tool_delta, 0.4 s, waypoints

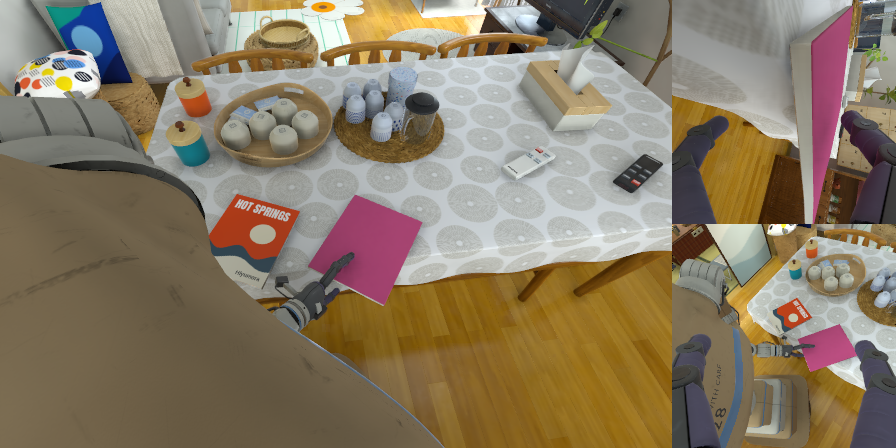R 185 21 122, -65 59 48, 70 23 67, 126, tips 0 -74 146, 0 74 147. L 13 652 300, 58 41 70, 27 -91 32, 102, tips 0 60 146, 0 -59 146. Head 47 55. Camera 1348, 0 82 57, 100 0 0

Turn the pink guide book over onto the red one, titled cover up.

R500500500 L495506500493502499489t500493500i500506500
